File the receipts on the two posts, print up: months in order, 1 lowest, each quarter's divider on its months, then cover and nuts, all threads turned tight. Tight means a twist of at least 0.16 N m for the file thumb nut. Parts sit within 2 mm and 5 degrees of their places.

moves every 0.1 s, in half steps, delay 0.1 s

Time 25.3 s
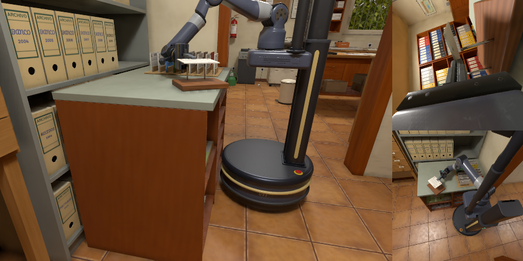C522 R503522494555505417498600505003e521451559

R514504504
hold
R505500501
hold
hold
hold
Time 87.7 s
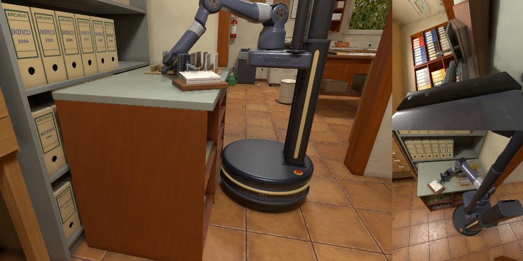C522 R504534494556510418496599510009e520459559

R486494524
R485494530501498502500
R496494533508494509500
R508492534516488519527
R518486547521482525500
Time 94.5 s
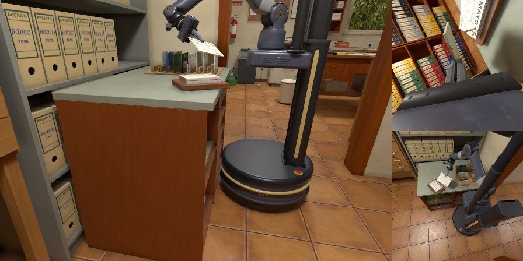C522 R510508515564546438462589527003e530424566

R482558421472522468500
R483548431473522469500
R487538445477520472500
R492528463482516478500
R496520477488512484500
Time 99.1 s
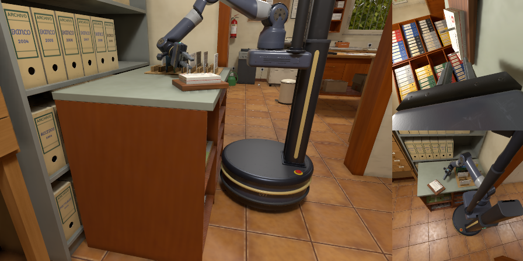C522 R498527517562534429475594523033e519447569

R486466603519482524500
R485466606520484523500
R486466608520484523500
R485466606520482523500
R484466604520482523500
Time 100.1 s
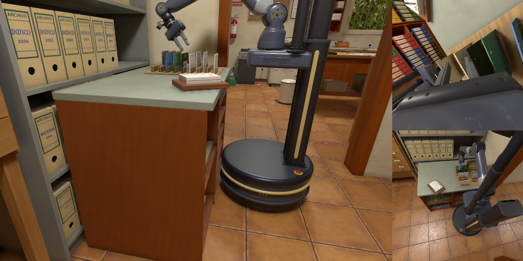C522 R486511579550582472427557538036e530420591

R480500613521482525500
R479502612522482526500
R478504614522482526500
R477504613522482526500
R477506613521482525500
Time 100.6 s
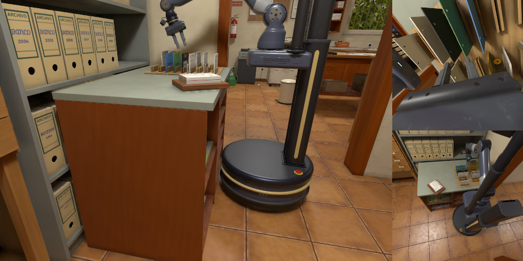C522 R480512609531595496411531533036e535415599

R476508611522482526500
R478510601523482528500
R481510587522482526500
R486508564519484521500
R490506538514490515500
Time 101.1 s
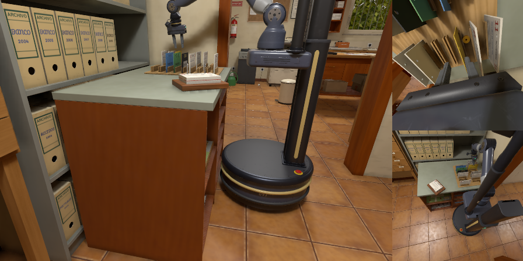C522 R474515633510598516403506522036e538413605

R494504517
R500504504504498502500
hold
hold
hold
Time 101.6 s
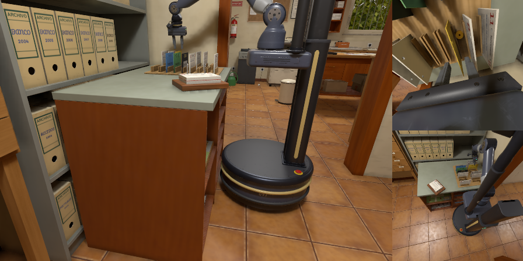C522 R473516637504598521402500519036e539412605

R502516499498500501490
R502530499498500501482
R502532499
R500524500500500500491
R502516499
R503506501
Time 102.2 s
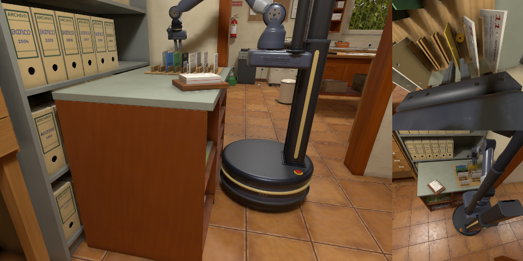C522 R472523637504598520402500519012e536416606

hold
hold
R502500499500500500488
hold
hold
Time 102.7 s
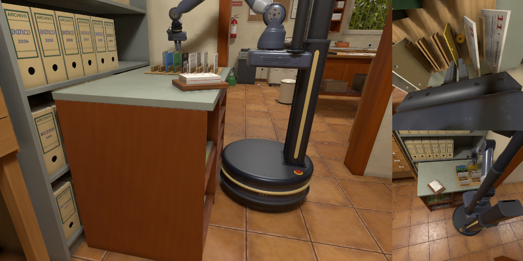C522 R473524637504598520402500519004e536416606

hold
R503494501
R503480501
R502462499
R502436496
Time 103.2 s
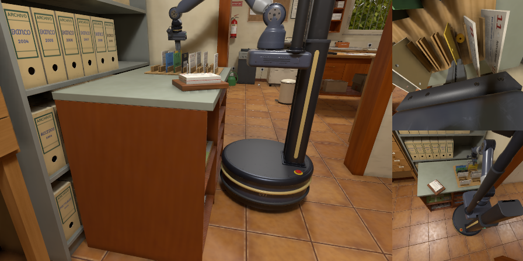C522 R473522637504598520402500519001e537415606

R504416491498502497500
R510410469490508487500
R516414444483514480500
R522430422480516477500
R526446406479516475500
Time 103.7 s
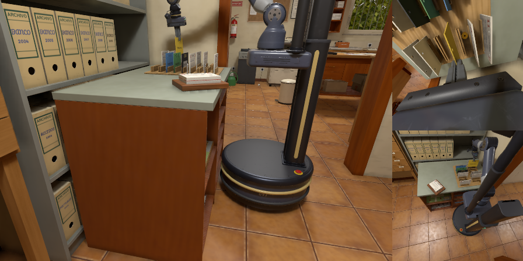C522 R474501630513598513403510524001e542408603

R528470396479516475500
R529486391479516475500
R529494391478516474500
R530496388478516474500
R528498389479516475500
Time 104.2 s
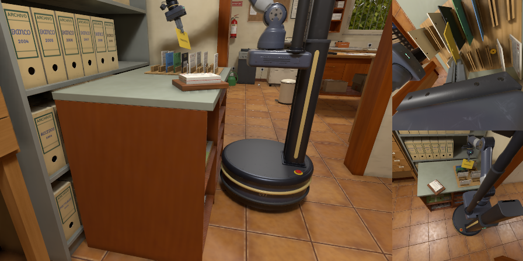C522 R482493602536593491413537533001e540409596

R528498389479516475500
R528496389479516475500
R526494390479518475500
R526496390478518474500
R526498390476516475500
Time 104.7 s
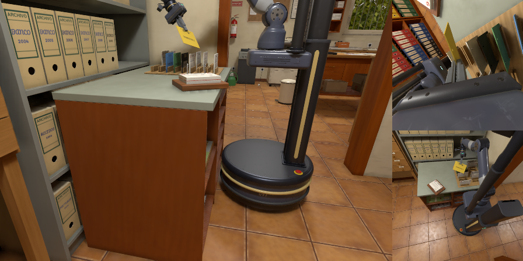C522 R489492571553579468430562536001e536412588

R526500390477516476500
R526506390479518475500
R523520396479518475500
R522532399480516477500
R521542405481514479500
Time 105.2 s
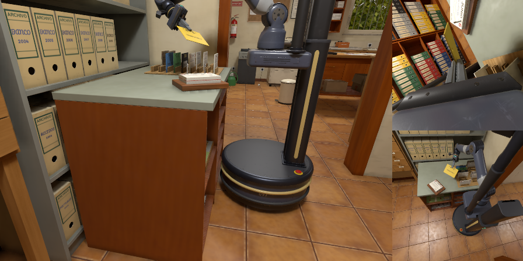C522 R496494539563554444454584530001e531419578

R520550407482514478500
R518554408482516478500
R518552411482516481500
R518554411482516481500
R517556414483516480500
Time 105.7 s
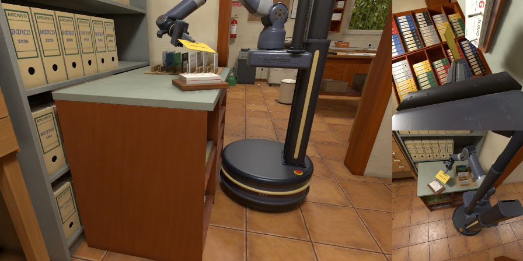C522 R501508514563531429476595520001e525433568

R516556419481516476500
R513554430480516477500
R512546449484514481500
R509532467490510487500
R504518484494506494500
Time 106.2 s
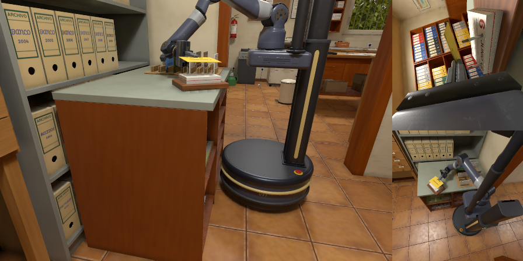C522 R504520496558509419495600507001e521449560

R502510496
hold
hold
hold
hold
R501502502
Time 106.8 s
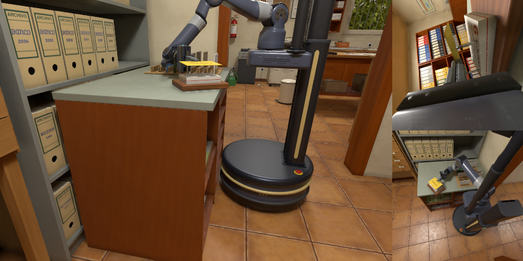C522 R505523494556505417498600505001e521452559

R501504502500502500500
R502506503
R502506503
R503508501
R503506501
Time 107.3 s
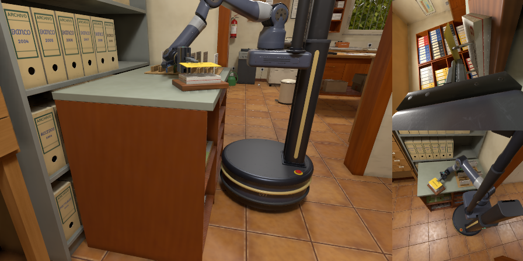C522 R505525494555505417498600505001e520453559

hold
R501498502
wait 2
R501504502501500502500
R501512502503500501500
R501518502504500502500
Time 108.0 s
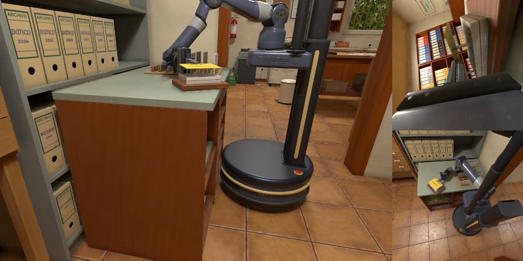C522 R505526494555506417498600506001e520455559

R501520502504500502500
R503520501505500501500
R503526501506500503510
R504528502506500503507
hold
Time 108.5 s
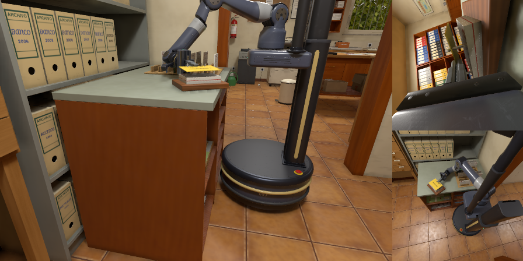C522 R505530494555509417497600508005e520457559

R501498502
hold
R498496508
R493496516
R486494524
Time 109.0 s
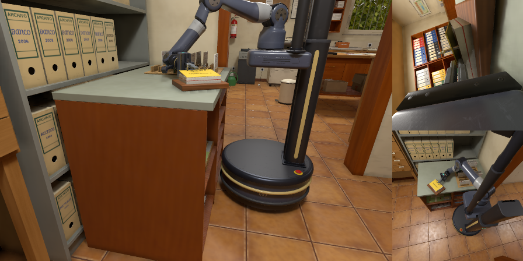C522 R505532494556510417496599510006e520457559

R484494532501500502500
R494492541507494508500
R503486549515488517530
R509478567520484523500
R511474586522482526500
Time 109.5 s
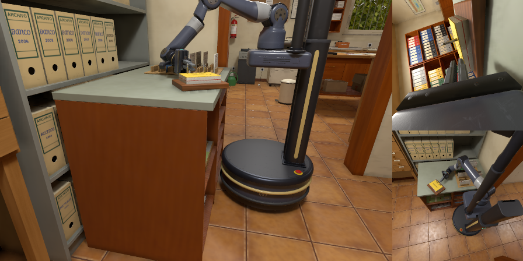C522 R502530504558518421489598515011e519453564

R511470595521482525500
R511468598520482523500
R512468600520482523500
R510468601520482523500
R511466602521482525500
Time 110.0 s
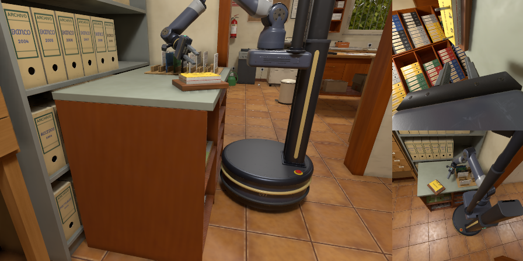C522 R504522529562546436464589529036e524432575

R511466602521482525500
R511468602520482523500
R508470602520482523500
R507476604520482523500
R507482607521482525500
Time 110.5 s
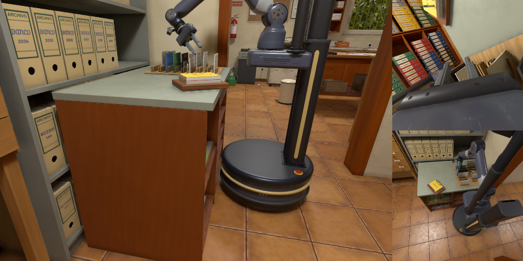C522 R505514557557570457440571537036e534415584

R507490607523482524500
R508494609524482525500
R506500610522482526500
R506502610522480526500
R506504610523480524500
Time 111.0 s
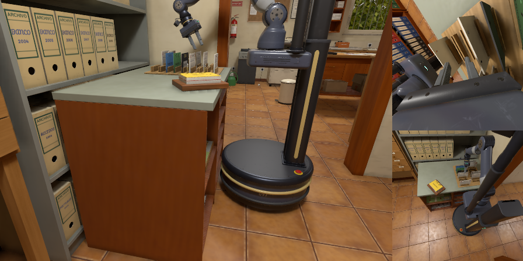C522 R506511587543588481420547537036e545403592

R503504609523482524500
R503508609522482526500
R504510606522482526500
R502510596523482528500
R500510579522482526500
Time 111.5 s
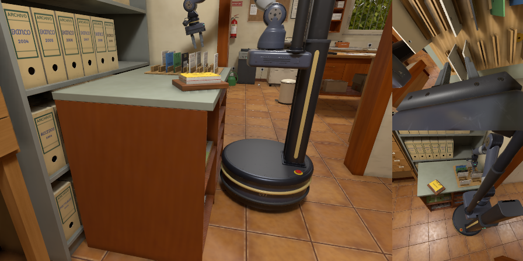C522 R506513617521598506406519528036e553397599

R500508556518486519500
R500506535513490514500
R500504516
R500504504
hold
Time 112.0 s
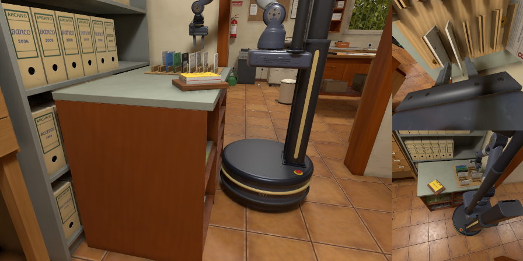C522 R506515631504598520402500518036e558395602

R502500499
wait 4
R502500499
hold
hold
hold
R500514500500500500490
R500530500500500500482
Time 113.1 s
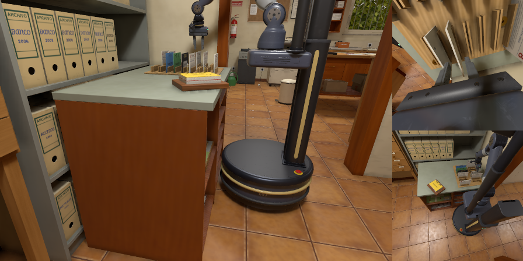C522 R506516630504598520402500519036e557395602

R500532500
R503524501500500500490
R501514502
R501506502501500502488
R502502499
